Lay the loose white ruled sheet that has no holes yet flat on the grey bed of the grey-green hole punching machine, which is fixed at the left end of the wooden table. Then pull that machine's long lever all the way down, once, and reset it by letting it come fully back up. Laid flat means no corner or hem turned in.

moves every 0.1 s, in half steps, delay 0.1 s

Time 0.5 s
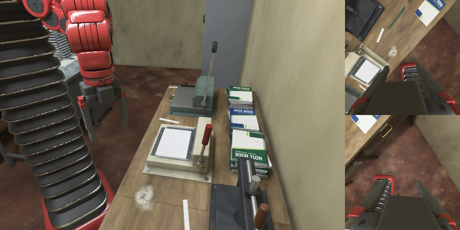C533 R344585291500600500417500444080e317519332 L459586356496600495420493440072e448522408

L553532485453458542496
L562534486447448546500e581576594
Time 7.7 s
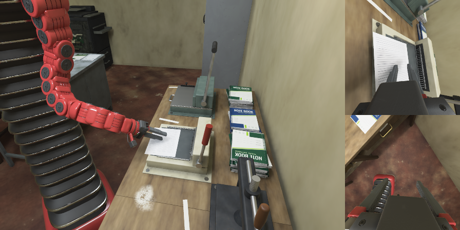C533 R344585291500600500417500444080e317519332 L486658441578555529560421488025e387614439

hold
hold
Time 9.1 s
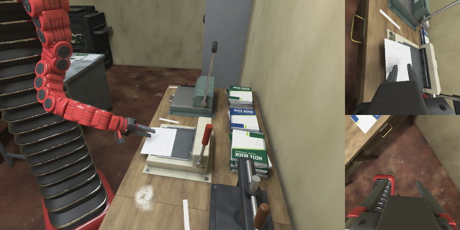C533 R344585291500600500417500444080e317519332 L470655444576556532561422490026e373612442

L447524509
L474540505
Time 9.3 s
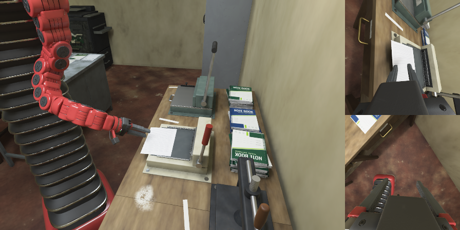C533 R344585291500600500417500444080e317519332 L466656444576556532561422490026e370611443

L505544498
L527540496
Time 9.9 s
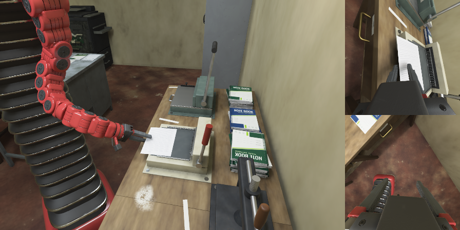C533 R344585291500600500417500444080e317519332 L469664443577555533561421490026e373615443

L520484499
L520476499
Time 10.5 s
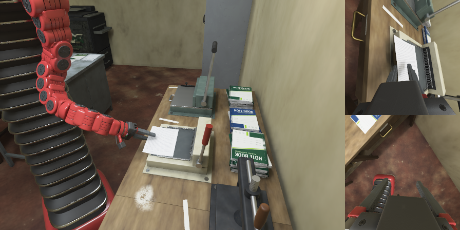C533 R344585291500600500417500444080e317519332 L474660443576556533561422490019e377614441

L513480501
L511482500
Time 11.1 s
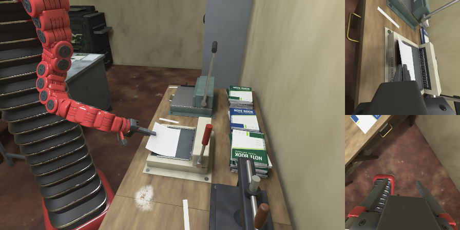C533 R344585291500600500417500444080e317519332 L476656442576556532561422490002e378613440

L515422500
L520404499e513460467
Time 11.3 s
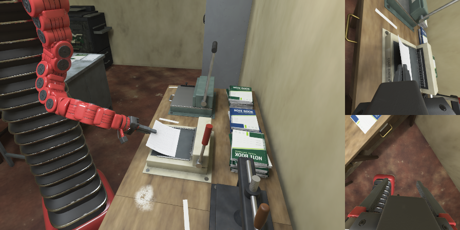C533 R344585291500600500417500444080e317519332 L477651442576556532561422490002e378611439

L522394500
L520398499
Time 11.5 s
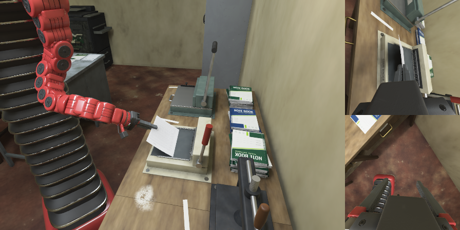C533 R344585291500600500417500444080e317519332 L479642442576556532561422490002e379607435

L517416500
L513436499
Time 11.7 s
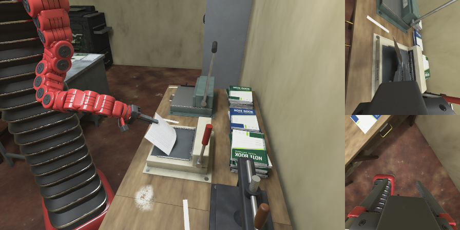C533 R344585291500600500417500444080e317519332 L480636442576556532562422490002e380605434

L508462501
hold
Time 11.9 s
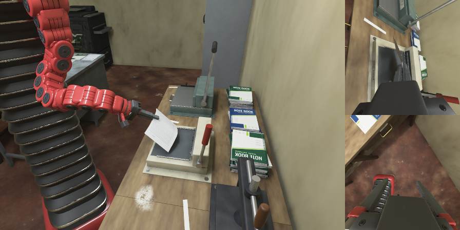C533 R344585291500600500417500444080e317519332 L481632441576556532561422490002e381603432

hold
hold
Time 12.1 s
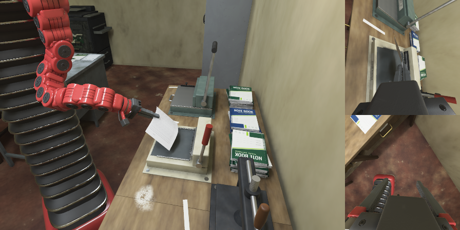C533 R344585291500600500417500444080e317519332 L481630441576556533561422490002e382602432

hold
hold
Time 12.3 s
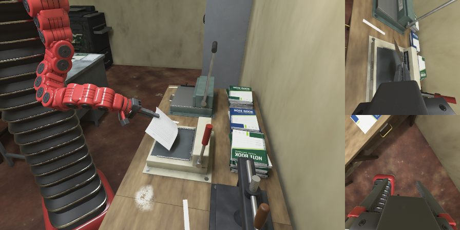C533 R344585291500600500417500444080e317519332 L481630441576556533561422490002e382602432

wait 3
L500498504
hold
hold
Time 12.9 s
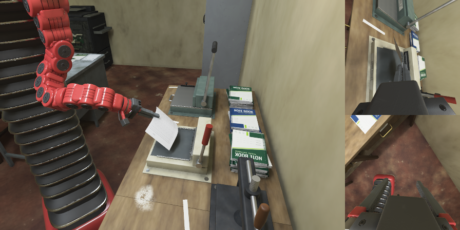C533 R344585291500600500417500444080e317519332 L481630441576556533561422490002e382602432

hold
hold
L502498516
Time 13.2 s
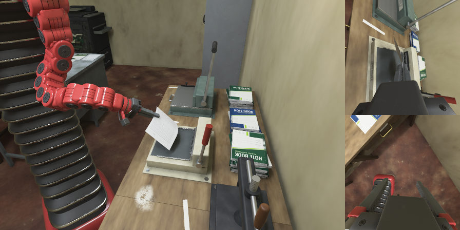C533 R344585291500600500417500444080e317519332 L481630442576556533561422490002e382602432

L505498532498500499500
L511496560
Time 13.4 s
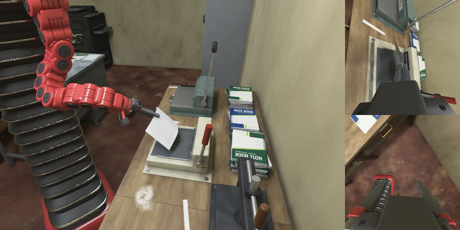C533 R344585291500600500417500444080e317519332 L482630442576556533561422490002e382602432

L516496584499502497500
L522494614500502496500
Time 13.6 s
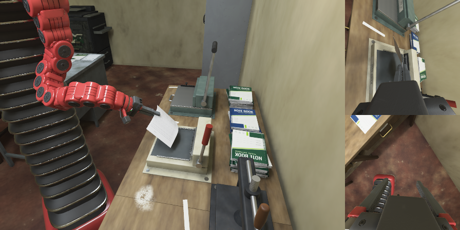C533 R344585291500600500417500444080e317519332 L482630446576556532561422491002e382602433

L526492637498502493500
L527490659498502493500
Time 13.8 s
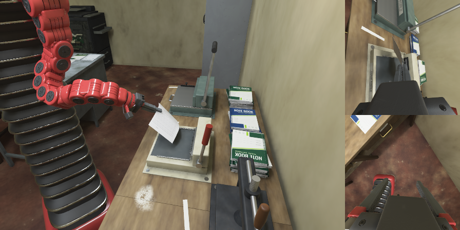C533 R344585291500600500417500444080e317519332 L484630454577555531560421490002e383603436

L528490668498502493500
L531488671499502491500
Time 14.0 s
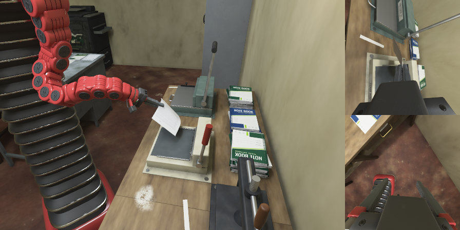C533 R344585291500600500417500444080e317519332 L486630466578554530559420491002e384604441

L531488673
L529490673500502494500
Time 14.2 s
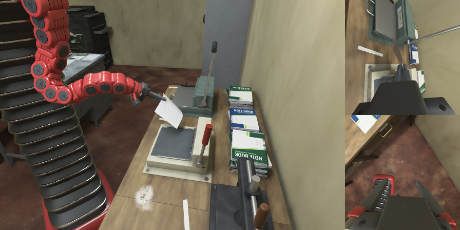C533 R344585291500600500417500444080e317519332 L489629479580553530557419490002e387606448

L527494672500502496500
L524498673
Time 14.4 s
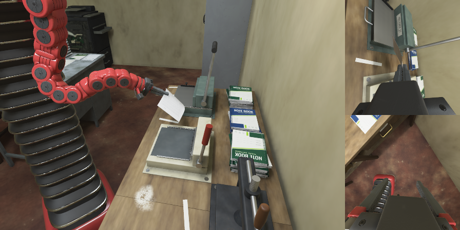C533 R344585291500600500417500444080e317519332 L491628492580551530556418490002e391608456

L521500676e542514633
L520500678
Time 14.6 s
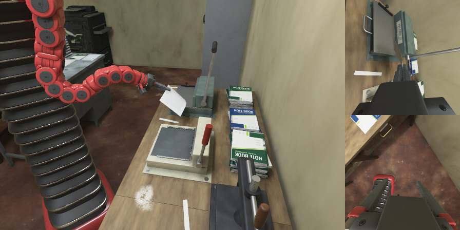C533 R344585291500600500417500444080e317519332 L493628504581551529555417490002e394610464

L518502679500500500500
L515504680
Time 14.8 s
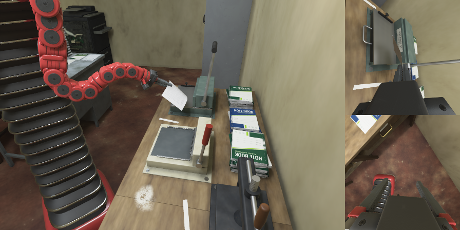C533 R344585291500600500417500444080e317519332 L496628521581550529555417490002e399611480

L516502678
L511512668
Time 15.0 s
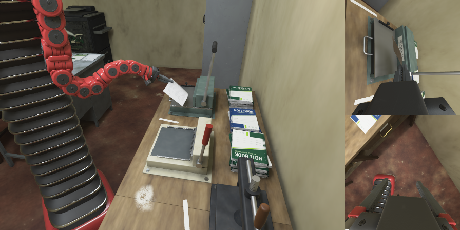C533 R344585291500600500417500444080e317519332 L497628530582550528555417489002e400611485

L510522650
L502546615
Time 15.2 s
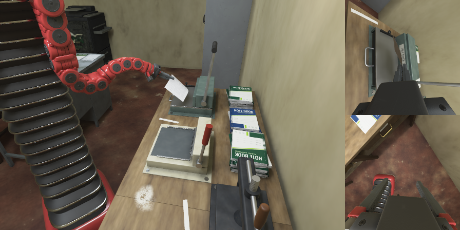C533 R344585291500600500417500444080e317519332 L498629543582550528555417489002e402610496

L496570576
L490588541
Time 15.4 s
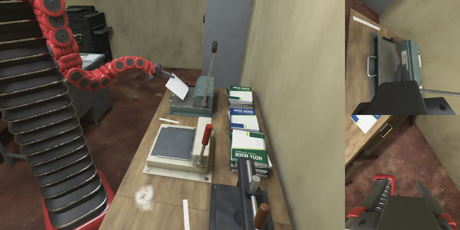C533 R344585291500600500417500444080e317519332 L498634553582550528555417489002e403610505

L490600520
L494602504
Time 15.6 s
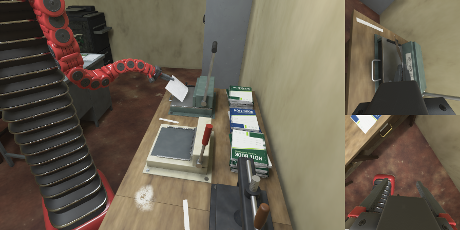C533 R344585291500600500417500444080e317519332 L497641555582550529555417490002e402612506

L502596501
L512584496
